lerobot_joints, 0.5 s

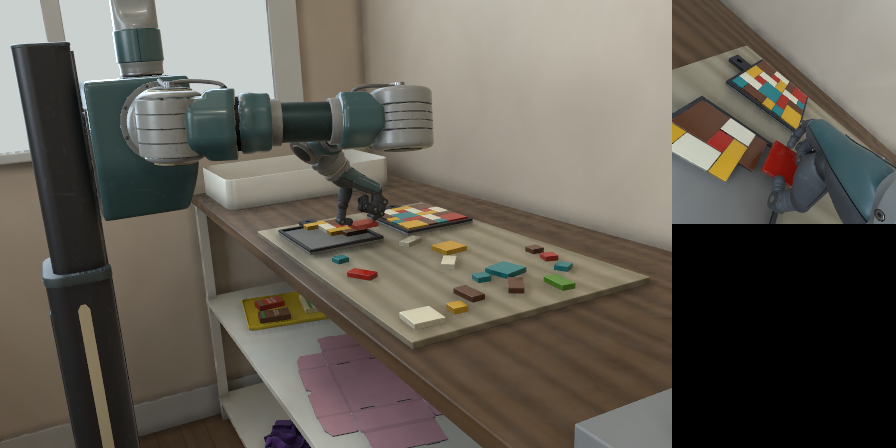R joints 88 18 -101 114 45 -86 103, 476 81 50, 1 1 -100, 100 0 1, 28, tips 17 18 107, 16 78 108, 6 45 63, -10 42 56, -22 42 51. Torso joints 641. Base. Camera -97 -1101 400, 38 89 -25, 91 -41 -7
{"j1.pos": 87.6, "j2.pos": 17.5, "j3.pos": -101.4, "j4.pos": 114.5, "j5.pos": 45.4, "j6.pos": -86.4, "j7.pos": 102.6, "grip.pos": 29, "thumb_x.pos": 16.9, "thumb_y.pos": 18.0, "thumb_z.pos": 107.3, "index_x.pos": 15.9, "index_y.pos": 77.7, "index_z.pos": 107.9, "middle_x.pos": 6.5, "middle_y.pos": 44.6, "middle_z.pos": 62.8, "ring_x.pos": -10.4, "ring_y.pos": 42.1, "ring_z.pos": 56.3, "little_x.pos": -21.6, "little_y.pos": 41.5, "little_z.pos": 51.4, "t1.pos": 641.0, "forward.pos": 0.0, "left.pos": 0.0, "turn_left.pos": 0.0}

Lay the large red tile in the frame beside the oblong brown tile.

{"j1.pos": 86.5, "j2.pos": 18.0, "j3.pos": -101.6, "j4.pos": 114.7, "j5.pos": 44.2, "j6.pos": -85.1, "j7.pos": 103.2, "grip.pos": 13, "thumb_x.pos": 16.6, "thumb_y.pos": 27.7, "thumb_z.pos": 104.1, "index_x.pos": 17.5, "index_y.pos": 65.8, "index_z.pos": 104.0, "middle_x.pos": 6.5, "middle_y.pos": 44.6, "middle_z.pos": 62.7, "ring_x.pos": -10.6, "ring_y.pos": 42.4, "ring_z.pos": 56.0, "little_x.pos": -20.8, "little_y.pos": 40.7, "little_z.pos": 52.1, "t1.pos": 641.0, "forward.pos": -0.1, "left.pos": -0.2, "turn_left.pos": 0.0}
